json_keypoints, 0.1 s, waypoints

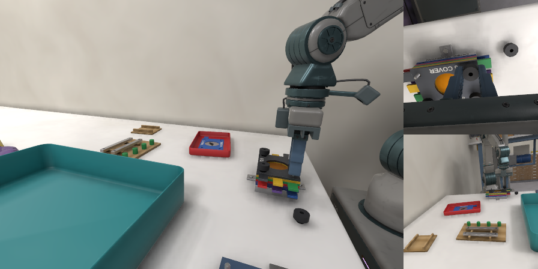R 338 128 68, -1 0 -100, 10 100 -1, 23. Base. Camera 416 521 231, 28 -92 -28, -96 -29 2
{"arm": {"points": [339.4, 128.1, 188.2, 336.0, 106.4, 68.3, 340.1, 148.7, 68.1]}, "base": [0.0, 0.0, 0.000]}

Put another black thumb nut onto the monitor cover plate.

{"arm": {"points": [339.6, 127.1, 194.4, 339.1, 110.1, 74.4, 338.9, 144.4, 74.4]}, "base": [-0.2, 0.0, 0.000]}
